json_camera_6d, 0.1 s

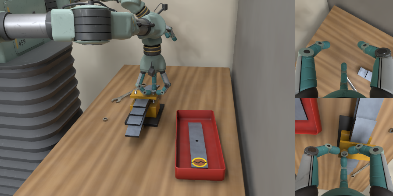R 23 -18 1030, 4 90 44, -83 -21 51, 23, tips 0 -19 133, 17 9 132, -17 10 132. L 85 -257 1271, 64 63 44, 60 -5 -80, 80, tips 0 48 147, 41 -24 147, -41 -24 147. Base. Camera 1368, -4 -90 -44
{"right": {"position": [0.023, -0.018, 1.030], "rotation": [-0.553, 0.384, -0.739, -0.832, -0.210, 0.513], "gripper": 0.023, "thumb": [0.000, -0.019, 0.133], "index": [0.017, 0.009, 0.132], "middle": [-0.017, 0.010, 0.132]}, "left": {"position": [0.085, -0.257, 1.271], "rotation": [0.480, -0.778, 0.405, 0.598, -0.048, -0.800], "gripper": 0.080, "thumb": [0.000, 0.048, 0.147], "index": [0.041, -0.024, 0.147], "middle": [-0.041, -0.024, 0.147]}, "base": [0.000, 0.000, 0.000]}

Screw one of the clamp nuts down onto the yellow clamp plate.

{"right": {"position": [0.023, -0.017, 1.029], "rotation": [-0.011, 0.435, -0.900, -0.999, 0.032, 0.027], "gripper": 0.023, "thumb": [0.000, -0.019, 0.132], "index": [0.017, 0.010, 0.133], "middle": [-0.017, 0.010, 0.132]}, "left": {"position": [0.085, -0.257, 1.271], "rotation": [0.480, -0.778, 0.405, 0.598, -0.048, -0.800], "gripper": 0.080, "thumb": [0.000, 0.048, 0.147], "index": [0.041, -0.024, 0.147], "middle": [-0.042, -0.024, 0.147]}, "base": [0.000, 0.000, 0.000]}
